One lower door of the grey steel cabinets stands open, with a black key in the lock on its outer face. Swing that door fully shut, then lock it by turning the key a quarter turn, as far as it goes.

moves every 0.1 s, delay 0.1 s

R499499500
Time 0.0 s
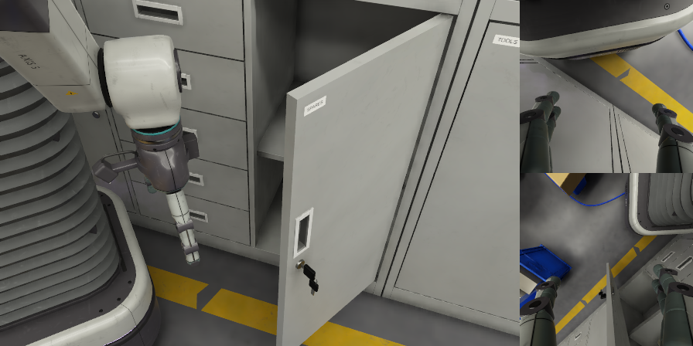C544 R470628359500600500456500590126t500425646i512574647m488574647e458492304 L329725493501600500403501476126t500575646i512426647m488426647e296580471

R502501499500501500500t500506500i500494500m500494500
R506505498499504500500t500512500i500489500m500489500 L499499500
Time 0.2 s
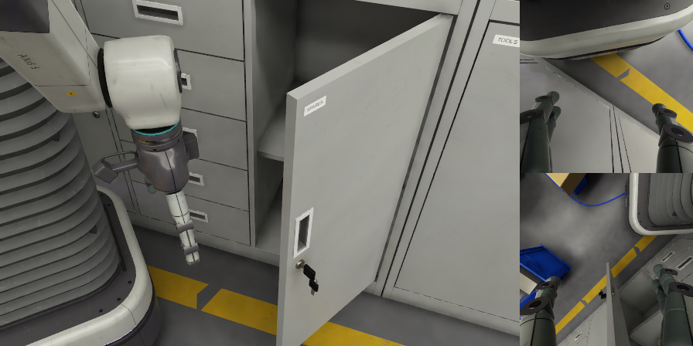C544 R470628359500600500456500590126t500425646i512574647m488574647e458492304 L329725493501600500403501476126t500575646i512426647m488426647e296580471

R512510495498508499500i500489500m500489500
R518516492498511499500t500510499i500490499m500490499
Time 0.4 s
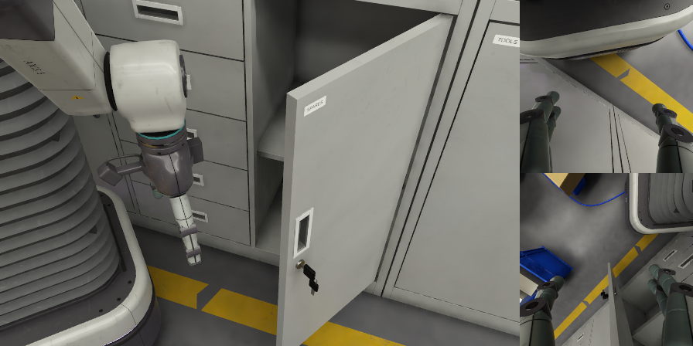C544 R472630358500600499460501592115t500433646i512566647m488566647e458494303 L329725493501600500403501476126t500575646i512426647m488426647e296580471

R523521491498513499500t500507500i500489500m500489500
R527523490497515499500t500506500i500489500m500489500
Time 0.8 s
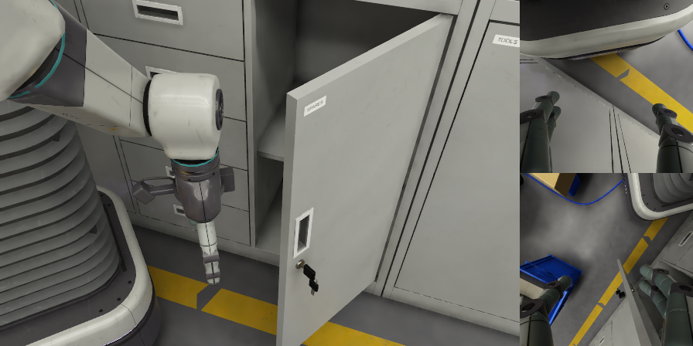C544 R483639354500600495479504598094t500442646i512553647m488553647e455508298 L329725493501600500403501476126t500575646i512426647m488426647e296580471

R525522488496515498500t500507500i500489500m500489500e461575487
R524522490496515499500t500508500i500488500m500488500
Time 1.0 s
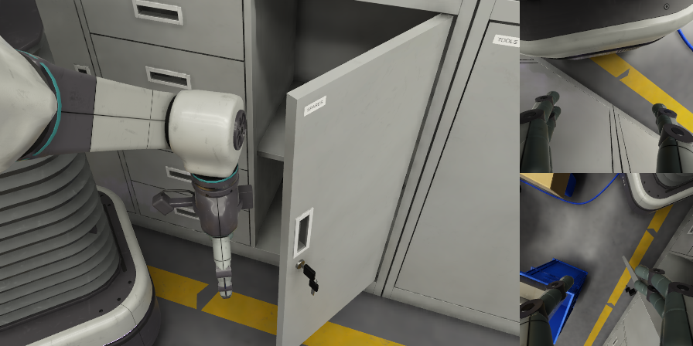C544 R488644352501600494490507599084t500445646i512547647m488547647e449522294 L329725493501600500403501476126t500575646i512426647m488426647e296580471

R520518494497512499500t500509500i500488500m500488500
R515513495498509499500t500509500i500488500m500488500
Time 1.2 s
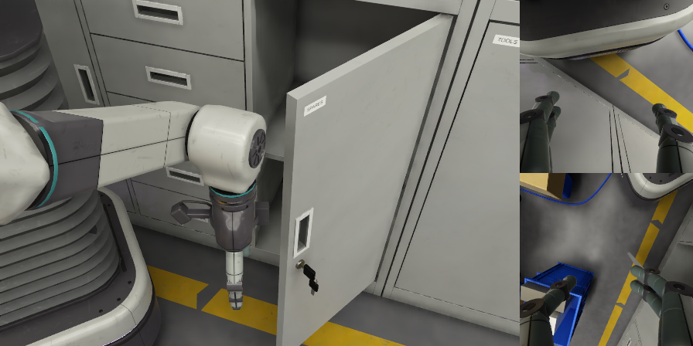C544 R493649350500600491501509600073t500450646i512540647m488540647e441537293 L329725493501600500403501476126t500575646i512426647m488426647e296580471

R509507497499505499500t500509500i500489500m500489500
R504502499t500509500i500495500m500495500
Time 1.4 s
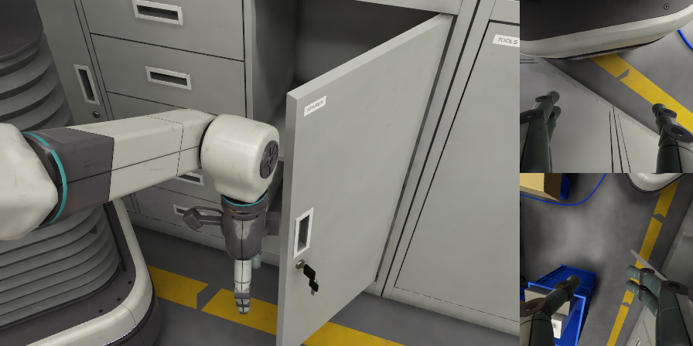C544 R496652349500600490506510599061t500455646i512533647m488533647e439544294 L329725493501600500403501476126t500575646i512426647m488426647e296580471

Rt500510500i500495500m500495500
R499498501500500499500t500512500
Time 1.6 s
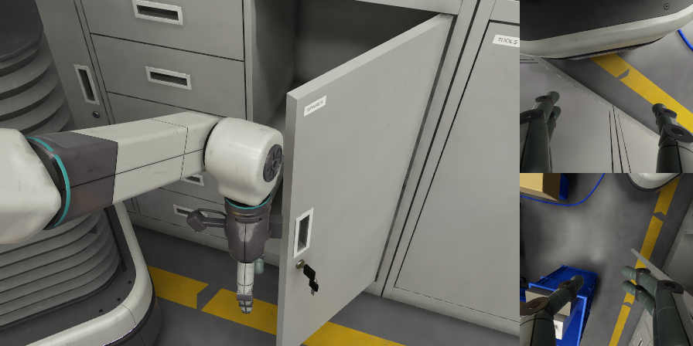C544 R497652348499599490507510599052t500461646i512530647m488530647e439546295 L329725493501600500403501476126t500575646i512426647m488426647e296580471

R499498501t500503499i500496499m500496499
Rt500512497i500489497m500489497
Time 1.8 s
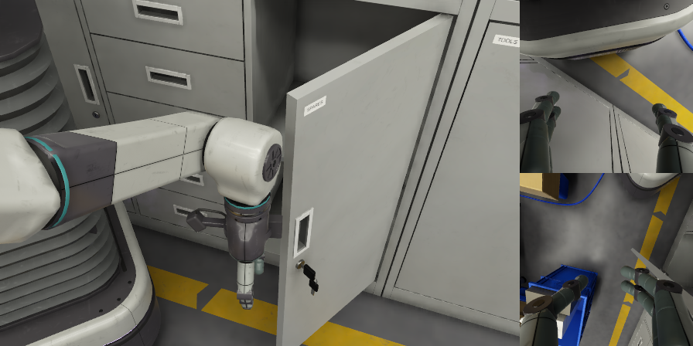C544 R497652348500599490507510599043t500467646i512528647m488528647e439546295 L329725493501600500403501476126t500575646i512426647m488426647e296580471

Rt500504500i500499500m500499500
Rt500508498i500496499m500496499
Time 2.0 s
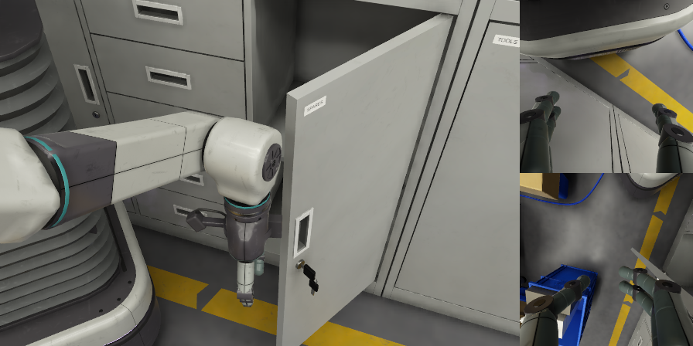C544 R497652348500599490507510599035t500471644i512523645m488523645e439546295 L329725493501600500403501476126t500575646i512426647m488426647e296580471

R499497501t500499501i500505501m500505501
R499496501
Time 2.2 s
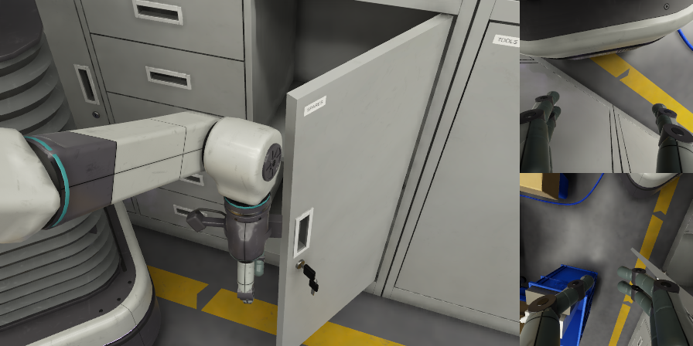C544 R497652348500599490507510599032t500474644i512523646m488523646e439546295 L329725493501600500403501476126t500575646i512426647m488426647e296580471

Ri500504501m500504501
R499498500
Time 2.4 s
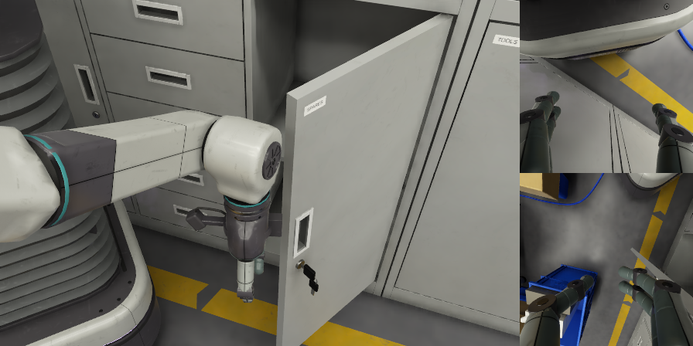C544 R497652349500599490507510599036t500473645i512525646m488525646e439545295 L329725493501600500403501476126t500575646i512426647m488426647e296580471

hold
R499499500 L500500500
R498505500e503503500 L498505500e501504501
R498514500e508506500 L497513499e502512502
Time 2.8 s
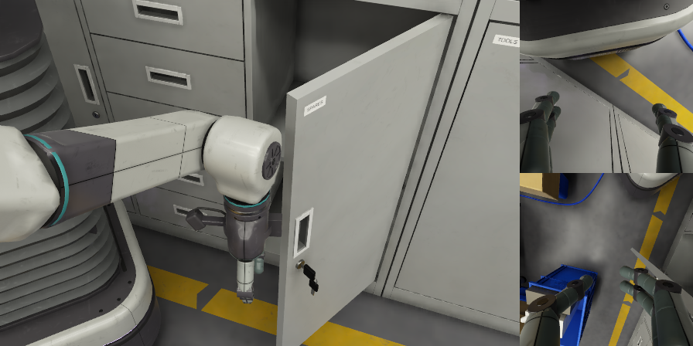C544 R497652348500599490507510599037t500472645i512527647m488527647e439545295 L329725493501600500403501476126t500575646i512426647m488426647e296580471

R498522500499500501500e513510501 L497521499499500501500e503519503
R500525500e515511501 L499525500e505523503
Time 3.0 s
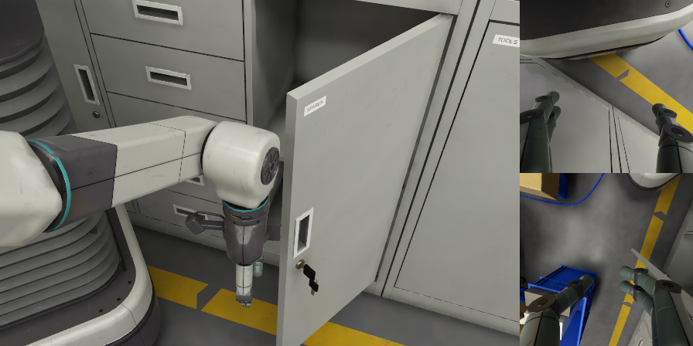C544 R496655348500599490507510599038t500472645i512527647m488527647e440547295 L328728493501600500403501476126t500575646i512426647m488426647e297582471

R500526500e516510501 L500526501500500500500e507524502
R500522501e517505501 L500523501e505522501
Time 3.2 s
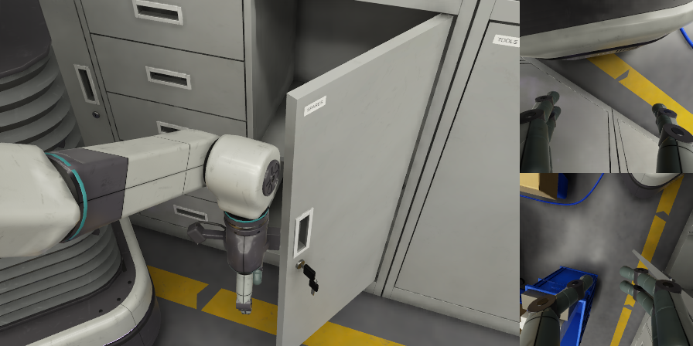C544 R496661348499599489507511599038t500472645i512527647m488527647e443549295 L328733493500600499403499476126t500575646i512426647m488426647e298587472

R500513501501500499500e522494502 L502517501e501518501
R500505501e521486502 L504509502501500499500e499511501
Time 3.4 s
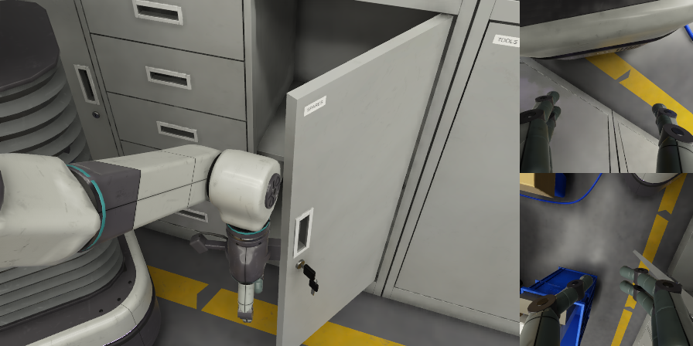C544 R496666348499599489507511599038t500472645i512527647m488527647e447551296 L328739493500600499403499476126t500575646i512426647m488426647e299592472

Le498503502
R501495500500500499500 L501499501500500499500
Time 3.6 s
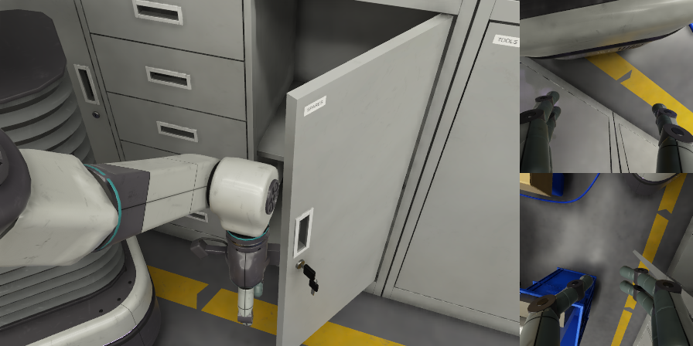C544 R496668348499599490507510599038t500472645i512527647m488527647e452548296 L328741493500600500403500476126t500575646i512426647m488426647e299595473

hold
hold
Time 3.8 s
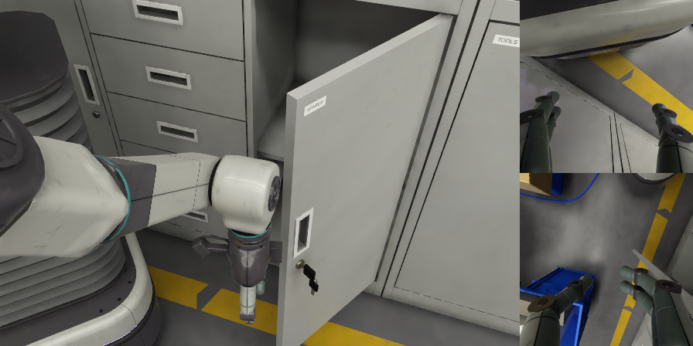C544 R497667349500599490507510599038t500472645i512527647m488527647e453546296 L329741494500600500403500476126t500575646i512426647m488426647e298594473

R511499499503504500500
R526499498506509501500
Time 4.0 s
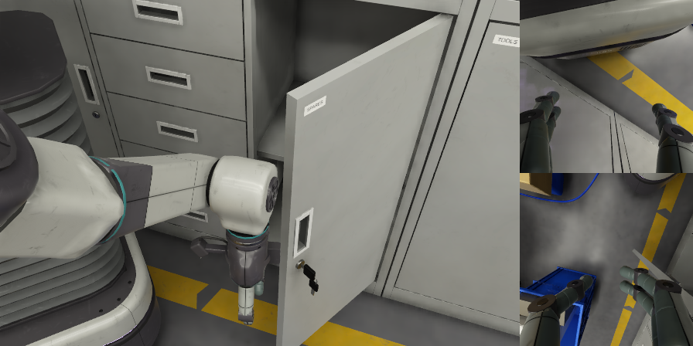C544 R497667348500599490507510599038t500472645i512527647m488527647e452547296 L329741494501600500403501476126t500575646i512426647m488426647e298595473

R542498499510515502500
R551498501513520504500
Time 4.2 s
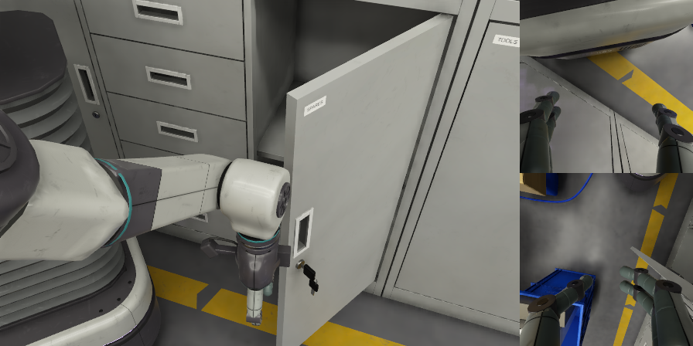C544 R502667348499600494514506599038t500472645i512527647m488527647e452548296 L329741494501600500403501476126t500575646i512426647m488426647e298595474

R554498507516523505500
R551498515517525507500
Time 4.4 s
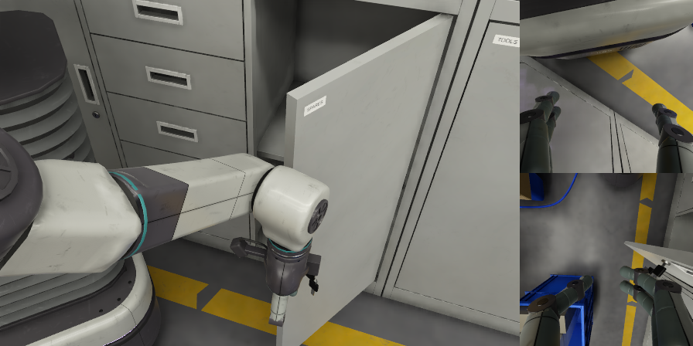C544 R513667348496600503527498596038t500472645i512527647m488527647e451556297 L329741494501600500403501476126t500575646i512426647m488426647e298595474

R546498524517526510500
R541498531518526512500
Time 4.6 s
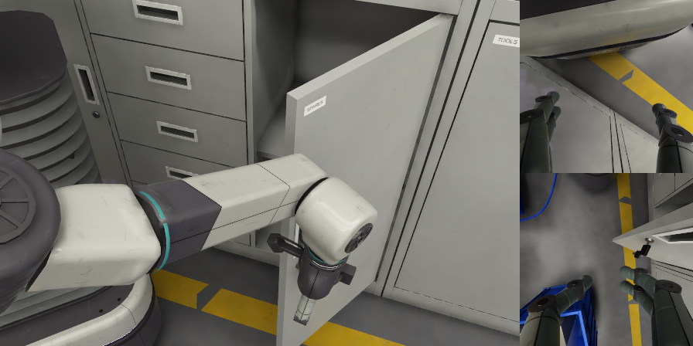C544 R523667351493598517544488589038t500472645i512527647m488527647e451567302 L329741494501600500403501476126t500575646i512426647m488426647e298595474

R530499536518526514500
R522498540518526516500
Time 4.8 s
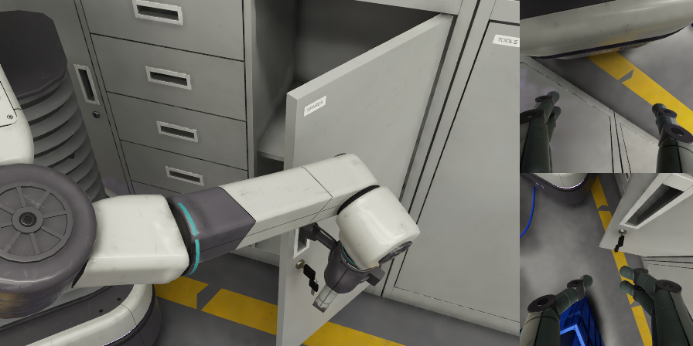C544 R532667358489594531561482577038t500472645i512527647m488527647e454577309 L329741494500600500403500476126t500575646i512426647m488426647e298595474

R512499544517525518500
R503499544516523519500
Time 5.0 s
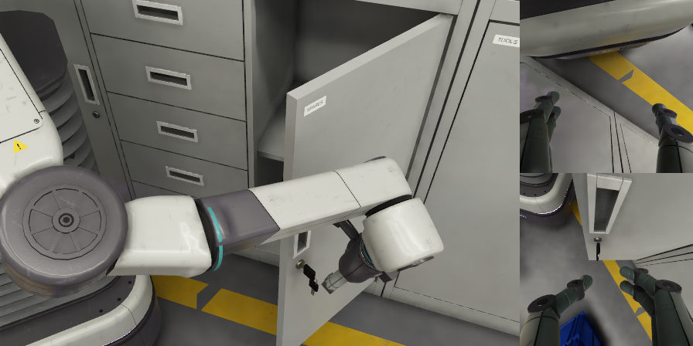C544 R537667367485588546577481561038t500472645i512527647m488527647e458583317 L329741494501600500403501476126t500575646i512426647m488426647e298595474

R495499539515520519500
R489499532513516516500
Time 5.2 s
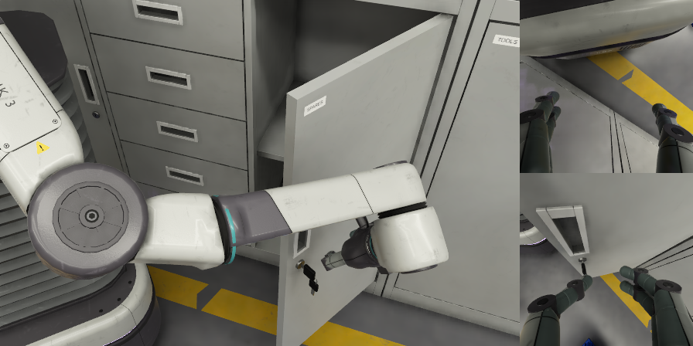C544 R538667377482579559588487545038t500472645i512527647m488527647e460587323 L329741494501600500403501476126t500575646i512426647m488426647e298595474

R483499528512513513500
R478500526512511509500
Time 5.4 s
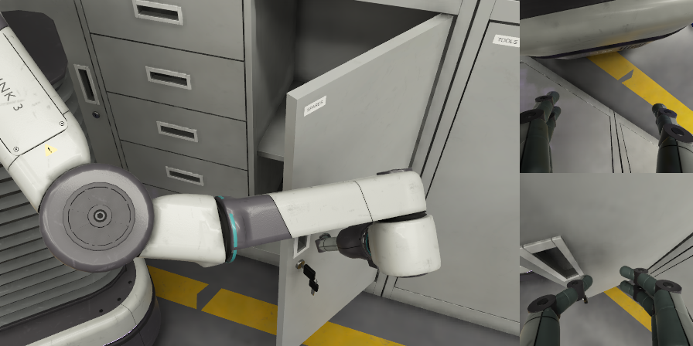C544 R536667384480570568594495533038t500472645i512527647m488527647e459590326 L329741494501600500403501476126t500575646i512426647m488426647e298595474

R473500530513511505500
R470500537514512503500e469514492
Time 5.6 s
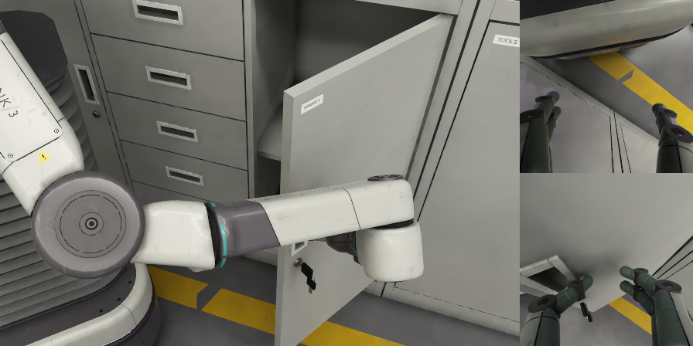C544 R532667389481563575597499525037t500473645i512527647m488527647e456593326 L329741494501600500403501476126t500575646i512426647m488426647e298595473

R470500544515513502500
R472500549516514502500
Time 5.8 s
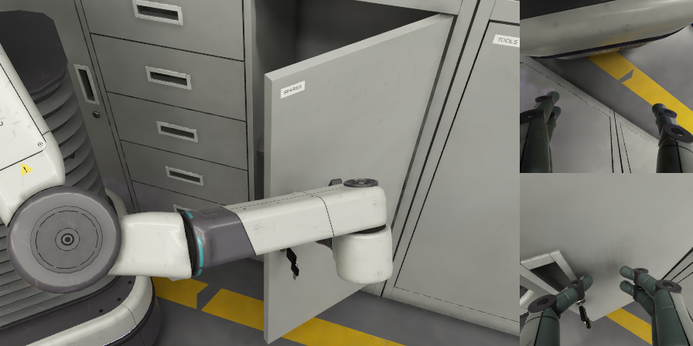C544 R526667397486555583599500517037t500472645i512527647m488527647e449596324 L329741494501600500403501476126t500575646i512426647m488426647e298595473

R476500554517515501500
R481500555517515499500
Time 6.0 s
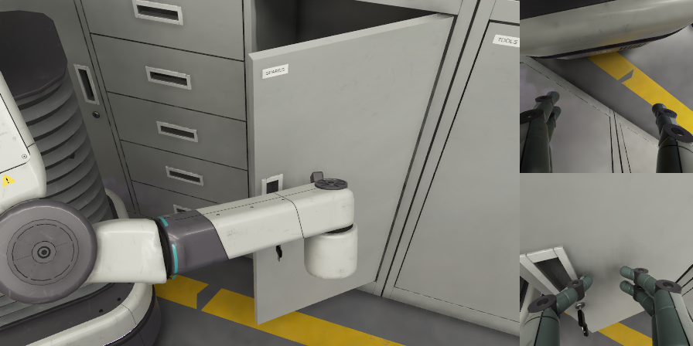C544 R520667408494545589600500507037t500472645i512527647m488527647e442600324 L329741494501600500403501476126t500575646i512426647m488426647e298595473

R485500556517514498500
R491500554516514498500
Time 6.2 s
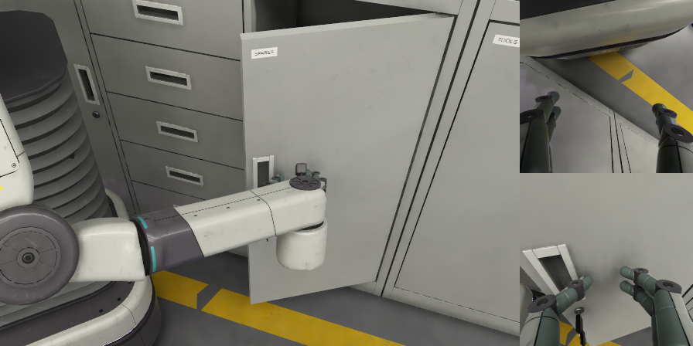C544 R516667419504534594600500496037t500472645i512527647m488527647e435605329 L329741494501600500403501476126t500575646i512426647m488426647e298595474

R496500549514513498500
R499501546513512497500e486517540
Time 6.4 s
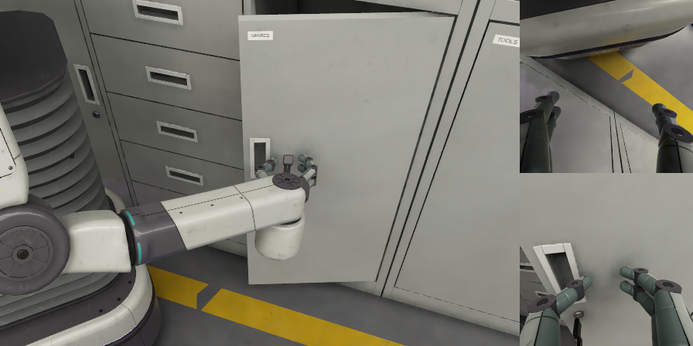C544 R515667430514522596599500486038t500472645i512527647m488527647e429611336 L329741494501600500403501476126t500575646i512426647m488426647e298595474

R503500538510510497500e492513537
R503500533509508497500e494511536
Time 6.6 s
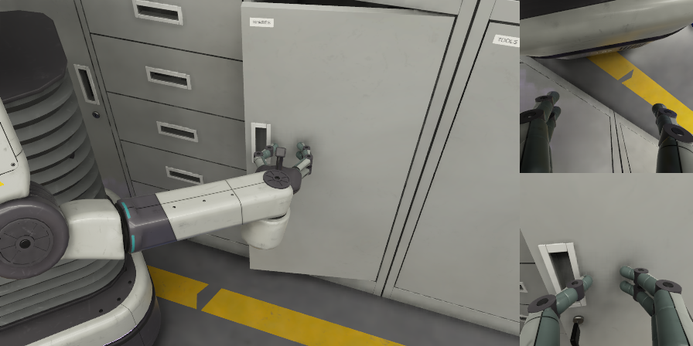C544 R515667440523513597597500477038t500472645i512527647m488527647e426615345 L329741494501600500403501476126t500575646i512426647m488426647e298595474

R504499526507507498500
R504499521506506498500
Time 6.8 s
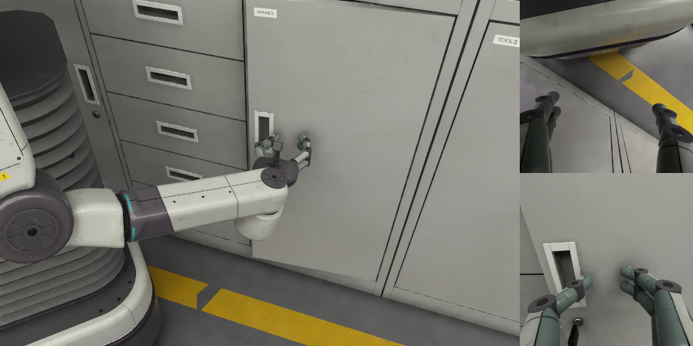C544 R516667447528506596596500471038t500472645i512527647m488527647e424617352 L329741494501600500403501476126t500575646i512426647m488426647e298595474

R504498514
R502499509
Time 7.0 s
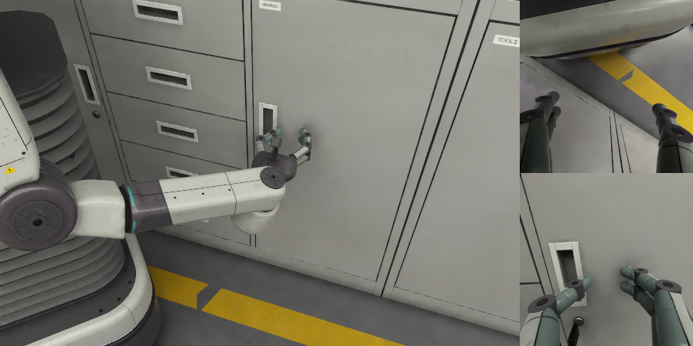C544 R517667452533501594594500467038t500472645i512527647m488527647e424618358 L329741494501600500403501476126t500575646i512426647m488426647e298595474

R501499504500500500500
R500499504
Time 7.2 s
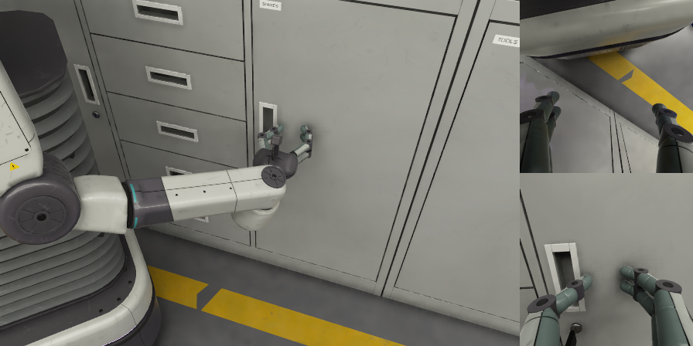C544 R517667454534500594594500466038t500472645i512527646m488527646e424618359 L329741494501600500403501476126t500575646i512426647m488426647e298595473

hold
Rt500500501
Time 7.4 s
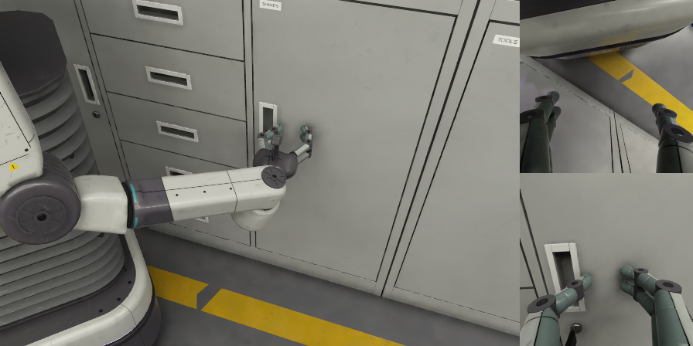C544 R517667454534500594594500466038t500472645i512527646m488527646e424618360 L329741494501600500403501476126t500575646i512426647m488426647e298595473

R499499502t500502500i500498500m500498500
R492501494t500504500i500495500m500495500
R483504486t500504500
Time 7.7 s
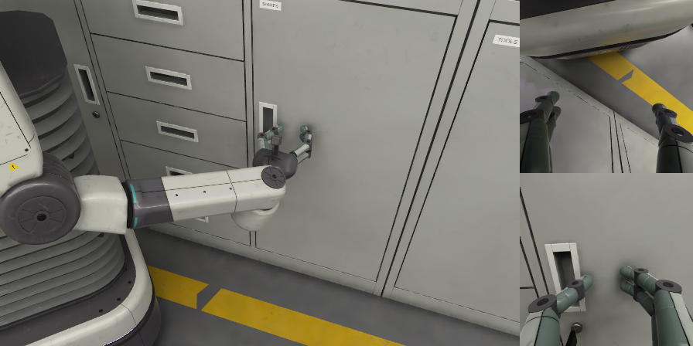C544 R517667454533500594594500467036t500473645i512526646m488526646e424618360 L329741494501600500403501476126t500575646i512426647m488426647e298595473

R473510483t500504499i500497499m500497499
R466517486t500516495i500488497m500488497
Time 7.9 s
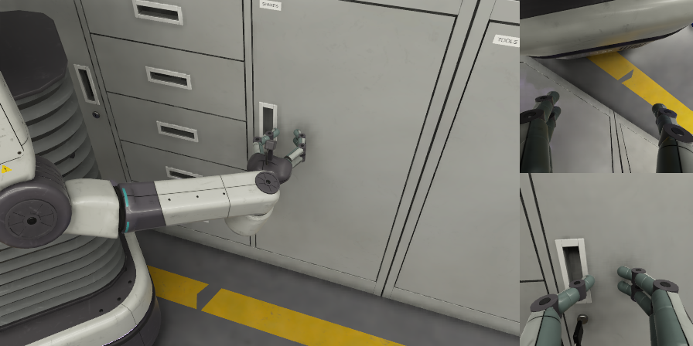C544 R513669450534500594594500466030t500476645i512523646m488523646e421618358 L329741494501600500403501476126t500575646i512426647m488426647e298595474

R467527494t500501500i500499500m500499500
R474535502t500508498i500493499m500493499
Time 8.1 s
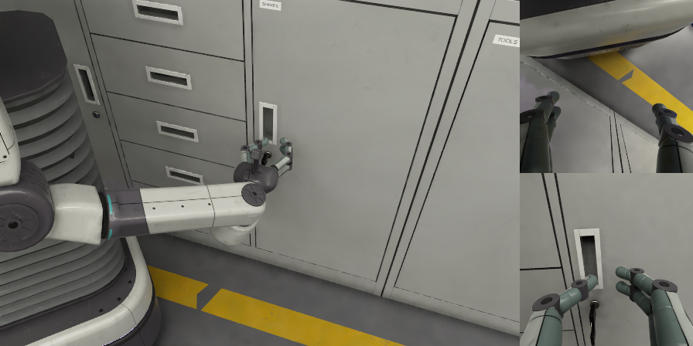C544 R506673448534500594594500466019t500483643i512518645m488518645e416619357 L329741494501600500403501476126t500575646i512426647m488426647e298595474

R485537510t500493503i500505502m500505502
R496533513
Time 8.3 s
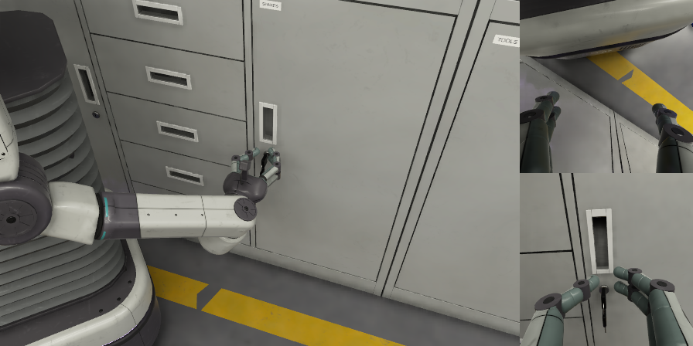C544 R501681449534500594594500466017t500483643i512517645m488517645e414619360 L329741494501600500403501476126t500575646i512426647m488426647e298595474

R502524514
R504515512
